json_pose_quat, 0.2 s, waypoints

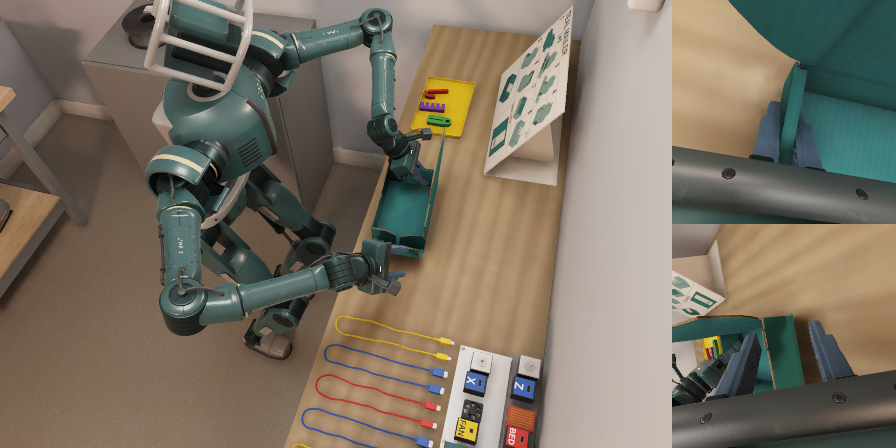R 535 -183 120, 43 65 -62, 7 -72 -70, 48. L 513 144 25, 55 4 -84, 7 -100 0, 9. Base. Camera 703 -816 1198, -26 52 -81, 94 33 -9
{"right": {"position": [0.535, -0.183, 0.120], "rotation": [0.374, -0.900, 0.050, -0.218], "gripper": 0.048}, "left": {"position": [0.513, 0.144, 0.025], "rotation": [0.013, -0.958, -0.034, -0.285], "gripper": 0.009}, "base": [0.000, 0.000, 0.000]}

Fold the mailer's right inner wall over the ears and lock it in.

{"right": {"position": [0.535, -0.183, 0.090], "rotation": [0.369, -0.903, 0.047, -0.218], "gripper": 0.046}, "left": {"position": [0.514, 0.145, 0.024], "rotation": [0.014, -0.957, -0.036, -0.288], "gripper": 0.000}}
